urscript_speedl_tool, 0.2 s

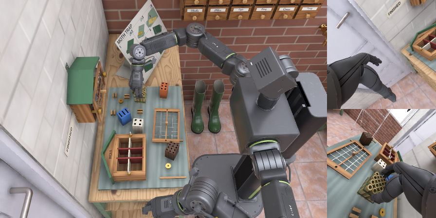R -110 1012 795, 0 100 0, -8 0 -100, 51, tips 13 6 105, 20 69 105, 5 70 105, -8 34 51, -18 33 46. L 3 813 188, 0 100 0, 100 0 4, 81, tips 13 11 103, 20 -89 104, 6 -90 105, -8 -34 56, -18 -33 50. Base. Camera 1953, 1 83 56, 100 -1 0

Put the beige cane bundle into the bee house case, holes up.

speedl(in_tool([0.014, 0.174, -0.130, 0.00, -0.01, -0.04]), a=5) # right
rq_move(140) # right
set_thumb([0.000, 0.000, 0.000]) # right
set_index([0.000, 0.000, 0.000]) # right
set_middle([0.000, 0.000, 0.000]) # right
set_ring([0.001, -0.001, -0.011]) # right
set_little([-0.003, 0.000, -0.010]) # right
speedl(in_tool([0.000, 0.000, 0.000, 0.00, 0.00, 0.00]), a=5) # left
rq_move(0) # left
set_thumb([0.000, 0.000, 0.000]) # left
set_index([0.000, 0.000, 0.000]) # left
set_middle([0.000, 0.000, 0.000]) # left
set_ring([0.000, 0.000, 0.000]) # left
set_little([0.000, 0.000, 0.000]) # left
set_base([0.000, 0.000, 0.00])
